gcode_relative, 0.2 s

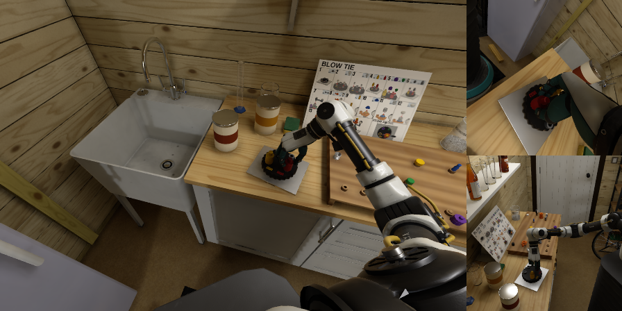R 433 -383 990, 0 0 -100, 37 93 0, 25, tips 15 24 125, 24 65 126, 6 63 126, -10 40 66, -21 39 60. Base. Head -21 48. Camera 66 -33 1548, 62 -24 -75, -36 -93 0

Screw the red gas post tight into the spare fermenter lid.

G91 G1 X-0.7 Y-0.5 Z0.3 A0.1 B-0.6 C-19.7 S8.7
M100 (thumb) 0.7 14.1 -2.8
M100 (index) -0.7 -7.3 -1.7
M100 (middle) 0.1 -0.9 -2.2
M100 (ring) 0.0 0.1 -2.9
M100 (little) 0.2 0.1 -2.4
